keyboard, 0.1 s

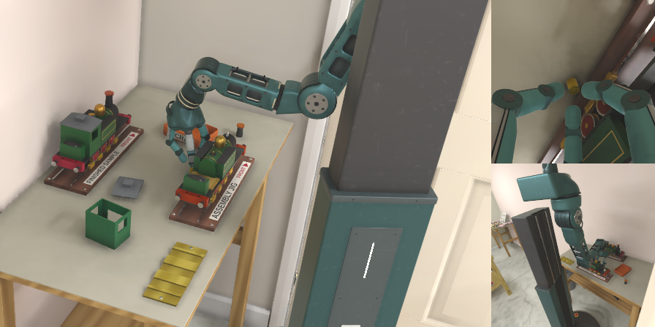R -19 969 1571, 20 98 -6, 91 -21 -35, 23, tips 0 -20 152, 17 10 152, -17 10 152. Base. Camera 1013, 7 52 85, 99 -12 0

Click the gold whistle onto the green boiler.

> d2 f5 s1
